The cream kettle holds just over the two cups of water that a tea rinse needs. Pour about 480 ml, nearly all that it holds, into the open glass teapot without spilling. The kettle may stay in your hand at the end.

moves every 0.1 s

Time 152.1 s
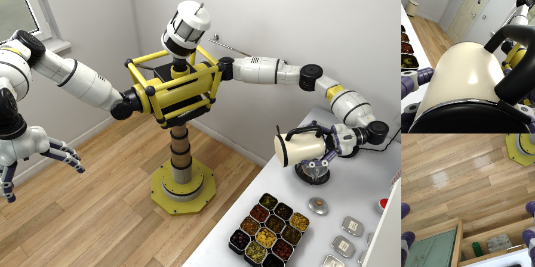C547 R366709388500600500585500552202t529383735i529616735m471616735r471384735e327646498 L625749458403525495482446582116t530571735i529429734m471429734r471574734e662729571

L500497500500500503500
L500497500500500503500
L501497501500500503500
L501496501499501503500
L501496501499500503500
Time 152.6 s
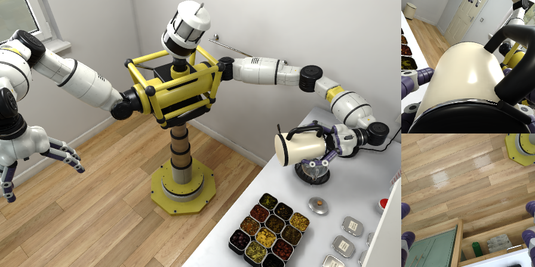C547 R366709388500600500585500552202t529383735i529616735m471616735r471384735e327646498 L625748458402522496484446582116t530571735i529429734m471429734r471574734e662731570

L501496500500500503500
L501497500500500503500
L501497500500500503500
L501497500500500503500
L501496501500500503500
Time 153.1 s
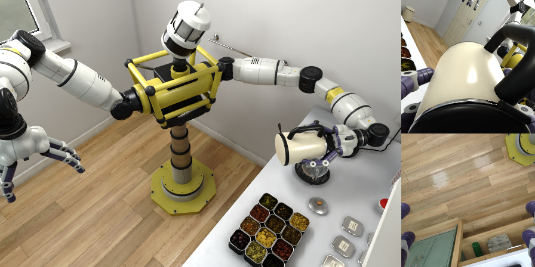C547 R366709388500600500585500552202t529383735i529616735m471616735r471384735e327646498 L626748458402519496486445582116t530571735i529429734m471429734r471574734e662732570

L500496501500500503500
L500496501499500503500
L501496500499500503500
L501496500500500503500
L501497500500500503500e499499498
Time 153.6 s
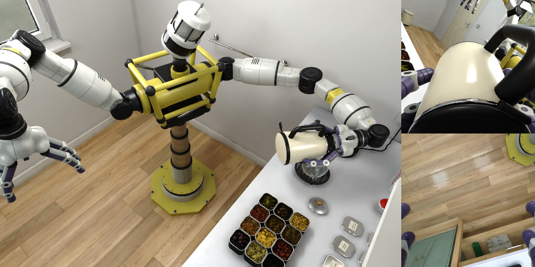C547 R366709388500600500585500552202t529383735i529616735m471616735r471384735e327646498 L626747458401516495487445583116t530571735i529429734m471429734r471574734e662733570

L500497501500500503500e500500499
L501497501
L501497501500500503500
L501497500
L501497500500500503500
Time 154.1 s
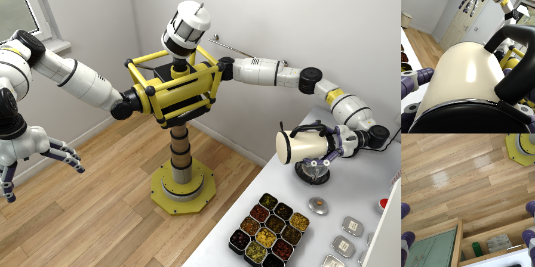C547 R366709388500600500585500552202t529383735i529616735m471616735r471384735e327646498 L626746458401513495489445583116t530571735i529429734m471429734r471574734e662734570

L501496500499500503500
L501497501499500503500
L501497501500500503500
L501497500500500503500
L501496500500500503500
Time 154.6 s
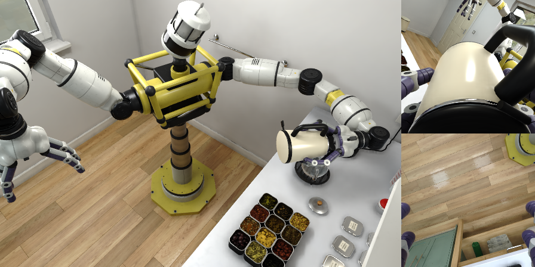C547 R366709388500600500585500552202t529383735i529616735m471616735r471384735e327646498 L627746458401510495491445583116t530571735i529429734m471429734r471574734e662735569

L501496500500500503500
L501496500500500503500
L501497500500500503500
L501497501500500504500
L501497501499500504500
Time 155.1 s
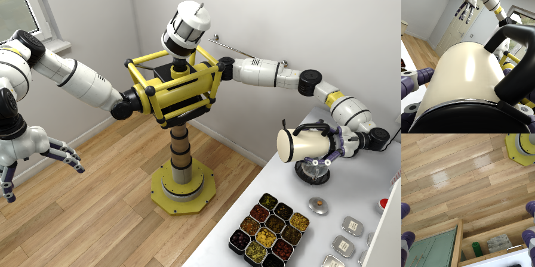C547 R365709388500600500585500552202t529383735i529616735m471616735r471384735e327646498 L628744458400505495493444583116t530571735i529429734m471429734r471574734e662737569

L501497501
L501497500500500503500
L501497500500500504500
L501497500
L501497501500500503500
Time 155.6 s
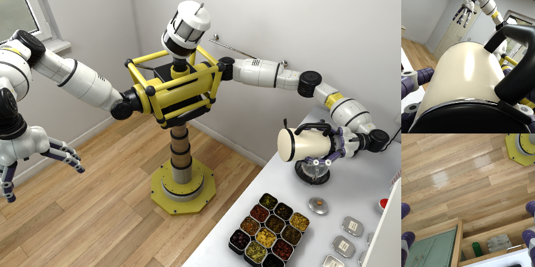C547 R366709388500600500585500552202t529383735i529616735m471616735r471384735e327646498 L629744458400502495495445583116t530571735i529429734m471429734r471574734e662739569

hold
hold
hold
L500498500
hold
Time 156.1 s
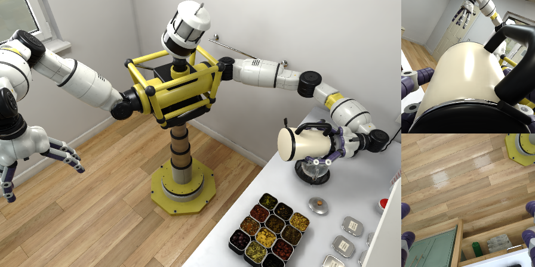C547 R366709388500600500585500552202t529383735i529616735m471616735r471384735e327646498 L629744458400501495495444583116t530571735i529429734m471429734r471574734e662739569

hold
hold
hold
hold
L498499500500500499500
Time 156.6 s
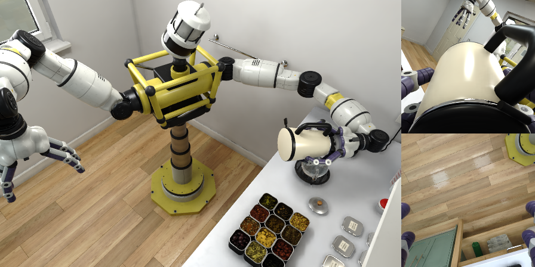C547 R366709388500600500585500552202t529383735i529616735m471616735r471384735e327646498 L629744458400501495495444583116t530571735i529429734m471429734r471574734e662739569

L496501500500500495500
L492505500501501490500
L489508499501500485500
L489510499502500483500e498471506
L491509500502500482500
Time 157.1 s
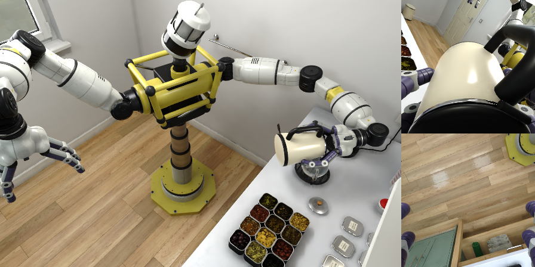C547 R366709388500600500585500552202t529383735i529616735m471616735r471384735e327646498 L624749458403524496483445582116t530571735i529429734m471429734r471574734e662731570

L492507499502500482500
L492504499501500482500
L493497500501500482500
L493491500501500482500
L492487500501499483500
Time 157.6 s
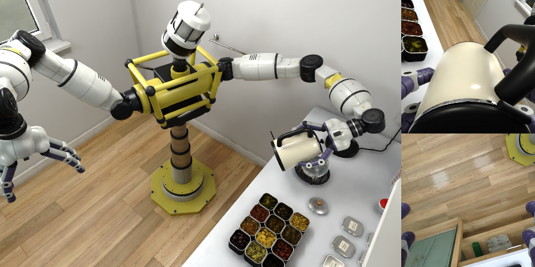C547 R366709388500600500585500552202t529383735i529616735m471616735r471384735e327646498 L621751457417556497465452581116t530571735i529429734m471429734r471574734e659715572

L491488500501499483500e490463505
L492490500501500484500
L491490499501500483500
L491492499502500483500
L491492500502500483500
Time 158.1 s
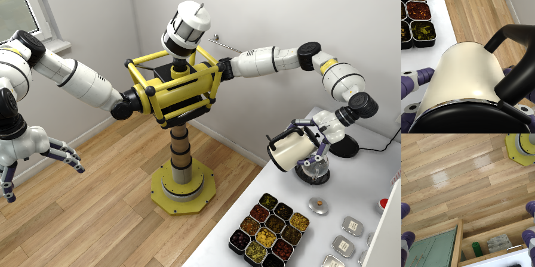C547 R365709388500600500585500552202t529383735i529616735m471616735r471384735e327646498 L617749457439580499450463579116t530571735i529429734m471430734r471574734e653697574

L491494500501501484500
L491496500501501484500e482469500
L490498500501500483500e481469499
L489497500501500483500
L489499500501500483500
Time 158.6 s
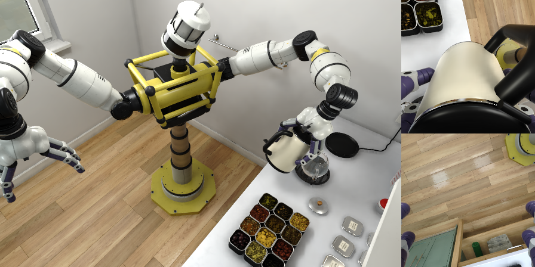C547 R365709388500600500585500552202t529383735i529616735m471616735r471384735e327646498 L613750457465594501442477578116t530571735i529429734m471430734r471574734e643682573

L490501499502500483500
L490503499502500483500
L490503499501501484500e475476493
L491504500501501486500
L492503500501500488500
